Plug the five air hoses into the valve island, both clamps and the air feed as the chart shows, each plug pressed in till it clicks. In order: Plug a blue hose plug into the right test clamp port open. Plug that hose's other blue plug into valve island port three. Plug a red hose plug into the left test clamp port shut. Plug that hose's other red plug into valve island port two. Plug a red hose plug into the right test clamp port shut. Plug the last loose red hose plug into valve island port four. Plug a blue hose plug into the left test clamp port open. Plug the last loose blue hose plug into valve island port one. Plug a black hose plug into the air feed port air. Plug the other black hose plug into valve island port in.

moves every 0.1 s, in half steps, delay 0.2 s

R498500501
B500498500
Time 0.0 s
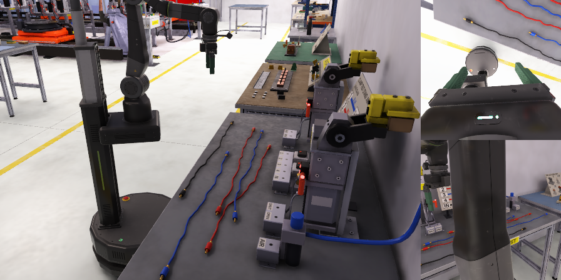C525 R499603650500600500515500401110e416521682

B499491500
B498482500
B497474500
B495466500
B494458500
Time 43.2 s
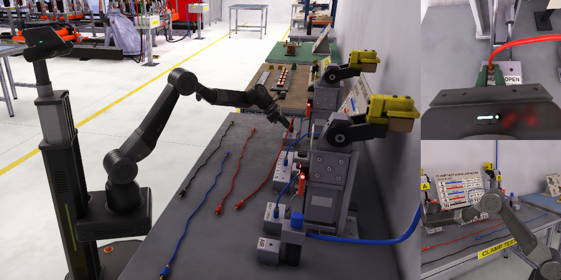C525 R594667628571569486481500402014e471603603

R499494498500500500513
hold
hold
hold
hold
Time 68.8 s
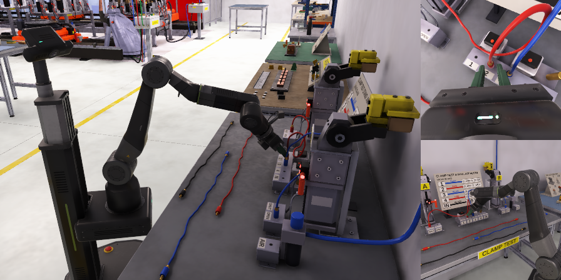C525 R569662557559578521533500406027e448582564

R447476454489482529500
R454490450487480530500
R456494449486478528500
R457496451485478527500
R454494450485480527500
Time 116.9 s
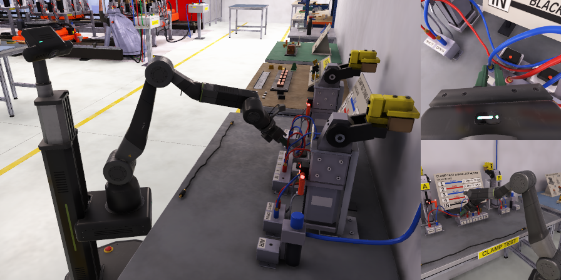C525 R578661572566571523533500406014e453584569

R500516500
R498518501
R498520501501500502500
R500524500500500504500
R500526500498500505500
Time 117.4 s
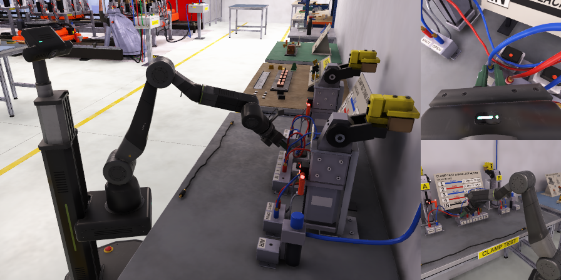C525 R578665571569569524533499406014e454585569

R501530502497500506500
R501536502498500508500
hold
hold
R498516501498500505500
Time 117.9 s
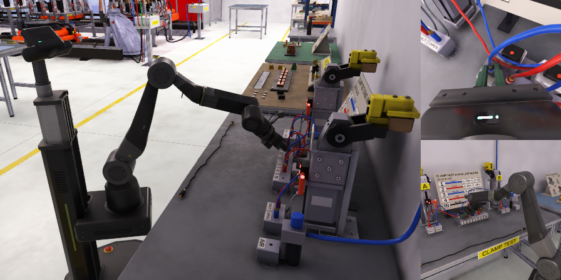C525 R578668571568569524533499406014e456585569

R498504501499500503500
R498498501501500502500
R498494501500500500500
hold
hold
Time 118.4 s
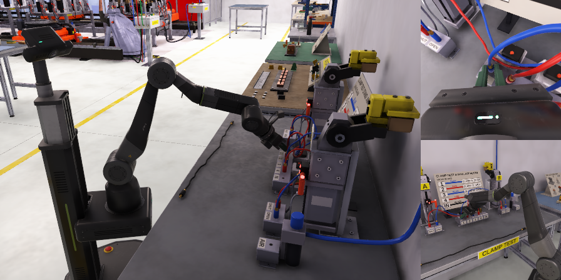C525 R578668571568569524533500406014e455585569

hold
R497494499502500499512
hold
hold
hold
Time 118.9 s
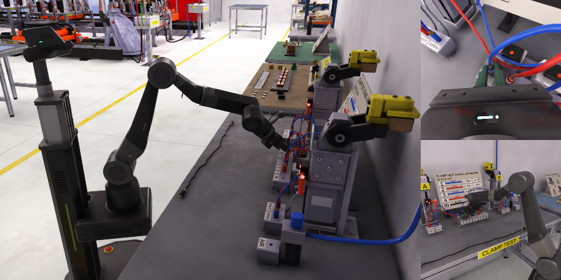C525 R578668571568570524533500406014e455585569

hold
hold
hold
hold
hold
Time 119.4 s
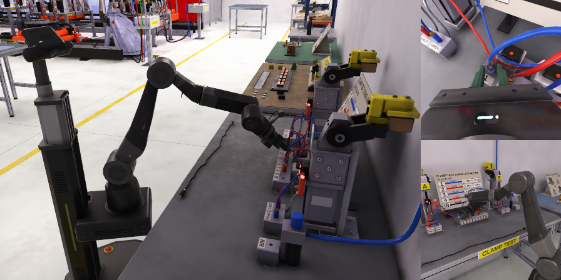C525 R578667571568569524533500406026e455585569

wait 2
R481480495498500505500
R458460486495498512513
R437446477492496518500
R425446468489494526500
R422458463489488529500
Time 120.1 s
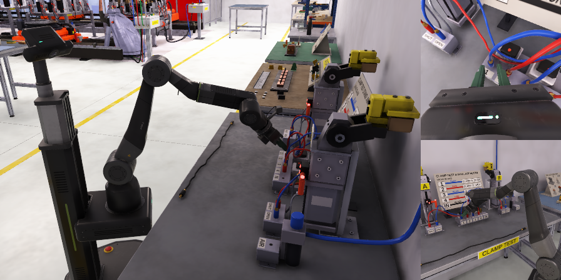C525 R570660569562575523534500406032e448582568

R423478460487484530500
R428490460487482530500
R429492459486480528500
R430494461483480528500
R430496461483480528500
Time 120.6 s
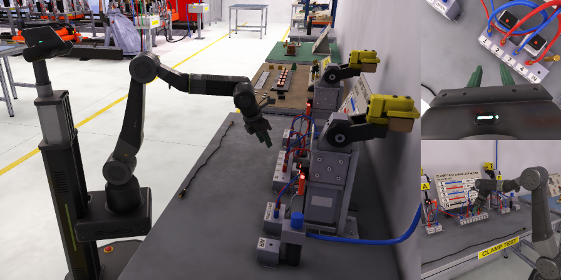C525 R550653558536591519548500412039e440579565

R429498459481480528500
R429500459480480527500
R429502462480480527500
R429504462480480525500
R429508459479480523500
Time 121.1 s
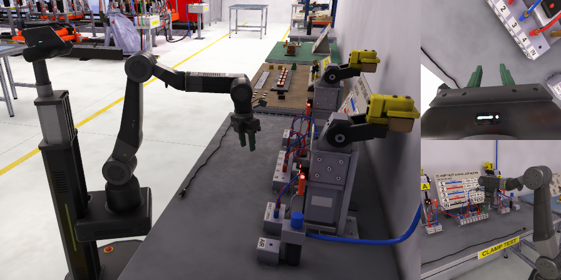C525 R531653547510599507564499423039e437578565

R429510459477480524500
R430512461477480524500
R430514461476480522500
R428516460475480521500
R429516462474480519500
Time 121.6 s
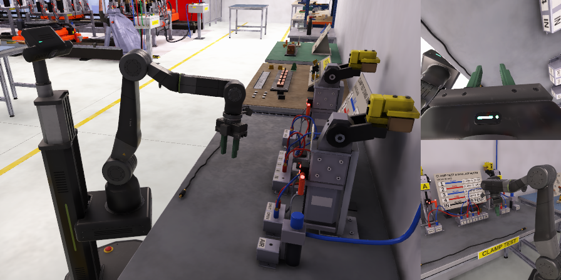C525 R514656537490599488576500435039e433577565

R431518462473480517500
R431520462473480517500
R430520461473480517500
R430520461472480515500
R433520462471480514500
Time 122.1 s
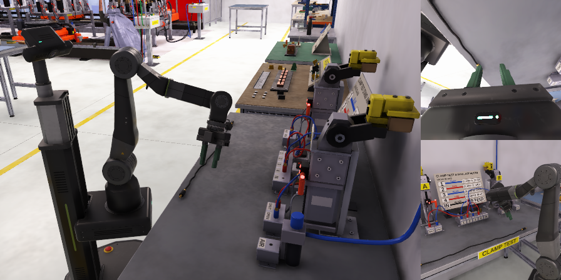C525 R495661526479590462587500451039e425575566

R434520463472482511500
R444520469475484509500
R457516476482486508500
R471510484489492504500
R481504490492496502500
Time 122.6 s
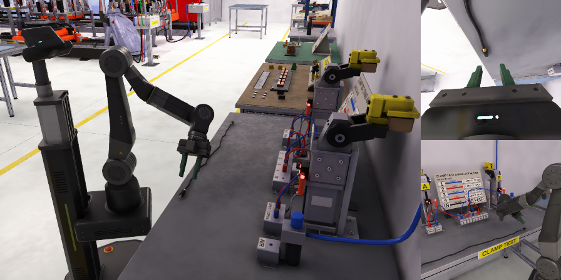C525 R478667516478575437594499467039e415574566

R491502496
R497502499
hold
hold
hold
hold
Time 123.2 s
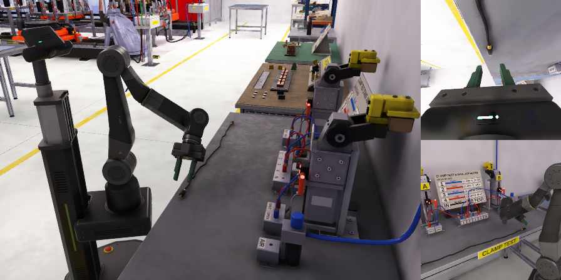C525 R474668514479571433595499470039e413574566

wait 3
R500500500
hold
hold
R499522498498500501486
R501542497
R501548497
R499546498
R500532500
R498516501
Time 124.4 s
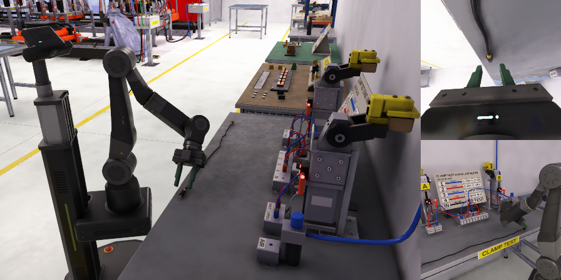C525 R475675513479570432595500470039e420574566

R498506501
hold
hold
R500500500500500500474
hold
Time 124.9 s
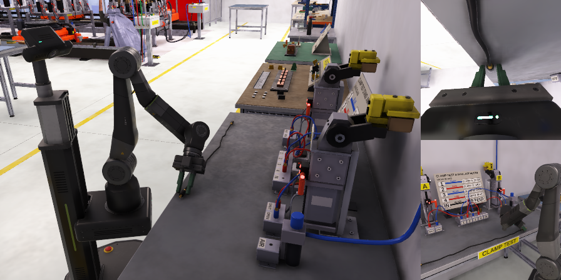C525 R475680513479571432595500470025e424575566

hold
hold
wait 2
R498472501506504499500
R500444500515510494500
R503426494520516491500
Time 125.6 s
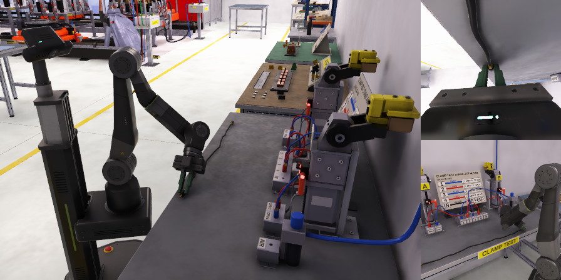C525 R475679513478571433595500469014e424575566

R509422488525520491500
R518432479526524490500
R527448469524526489500
R532460462521528488500
R535466460520528487500
